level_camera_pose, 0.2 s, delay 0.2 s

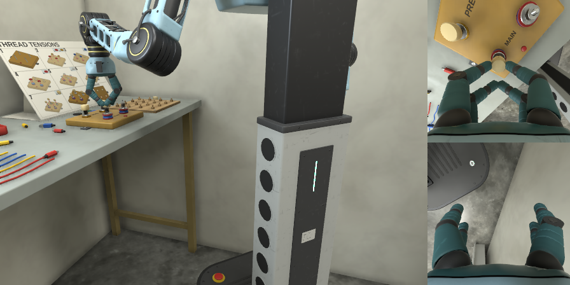R 356 548 1037, -8 98 20, 1 -20 98, 112, tips 19 -66 131, 19 66 131, -19 66 131, -19 -66 131. L -335 157 883, 0 100 -1, 97 0 25, 19, tips 19 17 131, 19 -18 131, -19 -7 127, -19 5 127. Base. Camera 1076, 0 31 95, 100 1 0
R589637509492598520501480598112t500500500i500500500m500500500r500500500 L416539471500600499597500525019t500500500i500500500m500500500r500500500 B500500500

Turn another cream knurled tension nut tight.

L411539472500600500570500429004t500488496i500518493m500505497r500495498
